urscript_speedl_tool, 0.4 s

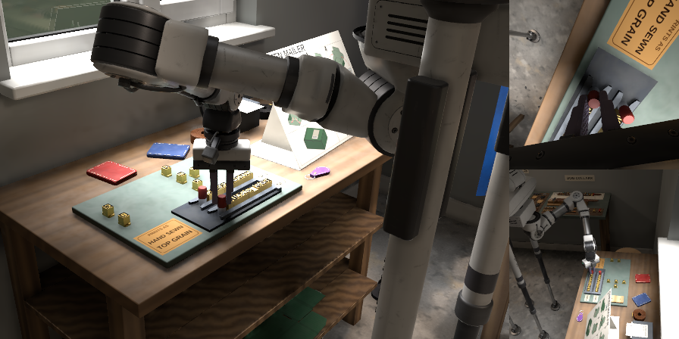R -52 557 1012, 0 100 0, -100 0 -3, 17. Base. Camera 618, 1 44 90, 100 -3 0

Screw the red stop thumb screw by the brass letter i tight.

speedl(in_tool([0.000, 0.000, 0.000, 0.00, 0.00, 0.01]), a=5)
rq_move(163)
set_base([0.000, 0.000, 0.000])
